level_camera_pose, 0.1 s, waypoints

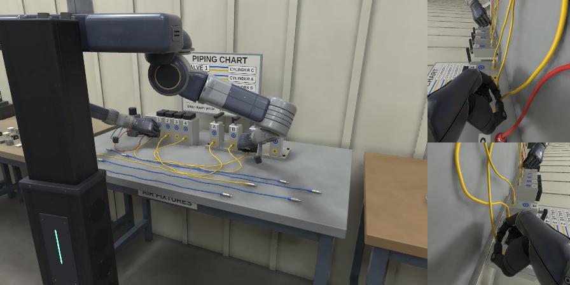R 159 478 1263, 31 64 70, -91 -1 41, 0, tips 19 38 105, 21 52 107, 7 43 73, -10 40 65, -21 39 59. L -281 478 1460, 44 63 64, -89 20 41, 0, tips 18 -37 106, 20 -50 107, 6 -43 74, -10 -40 65, -21 -39 59. Base. Camera 1366, 0 33 94, 100 0 0
R540620566531564570409499541000t500500500i500500500m500500500r500500500l500500500 L430620615544563564411520541000t500500500i500500500m500500500r500500500l500500500 B500500500

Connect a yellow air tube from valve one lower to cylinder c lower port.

R541619568531564570409499541000t502521487i503480485m500500498r500500497l501500498 L430619618544563565411520541000t503478486i504519485m500500498r500500498l501500498 B501500500
